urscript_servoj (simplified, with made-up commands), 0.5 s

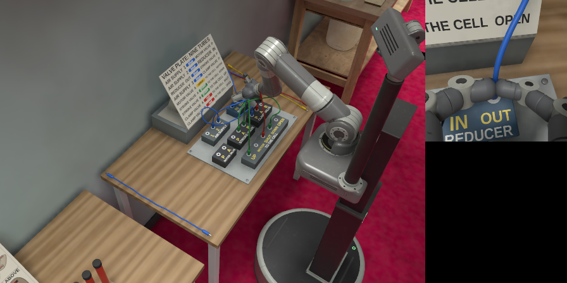R joints -7 55 -36 119 133 56 -63, 670 -213 933, 75 -10 -65, -14 -99 -1, 0, tips 0 -12 158, 30 98 175, 0 8 161, -30 98 175. Torso joints 861. Base. Camera -164 1181 2344, 39 -55 -74, -81 -58 0
servoj([-0.1257, 0.9575, -0.6223, 2.0777, 2.3172, 0.9782, -1.1006])
rq_move(255)
set_thumb([0.000, -0.012, 0.158])
set_index([0.030, 0.098, 0.175])
set_middle([0.000, 0.008, 0.161])
set_ring([-0.030, 0.098, 0.175])
set_torso([0.861])
set_base([0.000, 0.000, 0.0000])

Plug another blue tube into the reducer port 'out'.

servoj([-0.1234, 0.9923, -0.6149, 2.0692, 2.3276, 0.9926, -1.1198])
set_thumb([0.000, 0.005, 0.147])
set_index([0.030, 0.096, 0.176])
set_middle([0.000, -0.022, 0.139])
set_ring([-0.030, 0.095, 0.175])
set_torso([0.860])
set_base([0.000, 0.000, -0.0003])
